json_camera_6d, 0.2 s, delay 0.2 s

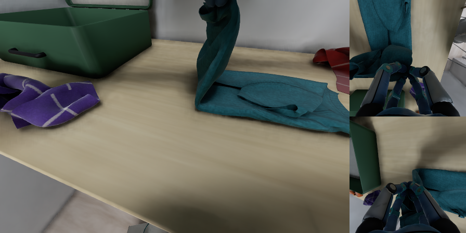R 92 -237 235, -33 45 83, 38 87 -33, 3, tips 0 -7 124, 7 0 126, 0 9 123, -8 0 125. L 47 -138 139, 0 71 71, 45 63 -63, 0, tips 0 6 122, 12 0 119, 0 -5 124, -4 0 122. Base. Head -8 45. Camera 965, 0 -71 -71
{"right": {"position": [0.092, -0.237, 0.235], "rotation": [0.866, -0.203, 0.456, 0.375, 0.868, -0.326], "gripper": 0.003, "thumb": [0.000, -0.007, 0.124], "index": [0.007, 0.000, 0.126], "middle": [0.000, 0.009, 0.123], "ring": [-0.008, 0.000, 0.125]}, "left": {"position": [0.047, -0.138, 0.139], "rotation": [0.893, -0.319, 0.318, 0.451, 0.633, -0.629], "gripper": 0.000, "thumb": [0.000, 0.006, 0.122], "index": [0.012, 0.000, 0.119], "middle": [0.000, -0.005, 0.124], "ring": [-0.004, 0.000, 0.122]}, "base": [0.000, 0.000, 0.000], "head": [-0.141, 0.786]}

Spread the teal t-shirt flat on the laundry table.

{"right": {"position": [0.087, -0.238, 0.236], "rotation": [0.860, -0.215, 0.462, 0.386, 0.866, -0.316], "gripper": 0.000, "thumb": [0.000, 0.022, 0.100], "index": [-0.037, 0.000, 0.085], "middle": [0.000, -0.028, 0.089], "ring": [0.032, 0.000, 0.085]}, "left": {"position": [0.043, -0.139, 0.139], "rotation": [0.887, -0.327, 0.327, 0.463, 0.628, -0.626], "gripper": 0.000, "thumb": [0.000, -0.020, 0.101], "index": [-0.017, 0.000, 0.097], "middle": [0.000, 0.031, 0.087], "ring": [0.031, 0.000, 0.088]}, "base": [0.000, 0.001, -0.023], "head": [-0.141, 0.786]}
